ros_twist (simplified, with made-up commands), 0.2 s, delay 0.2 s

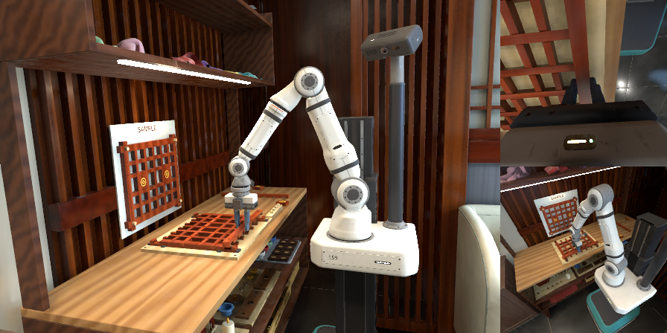R 174 -366 37, 0 0 -100, -5 100 0, 23. Base. Camera 1335 142 455, -92 -37 -15, -37 93 -5

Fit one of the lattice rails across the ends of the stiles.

twist: {linear: {x: 0.002, y: 0.000, z: -0.036}, angular: {x: 0.01, y: 0.02, z: 0.00}}
gripper: {position: 0.000}
cmd_vel: {linear: {x: 0.000, y: 0.000}, angular: {z: 0.00}}
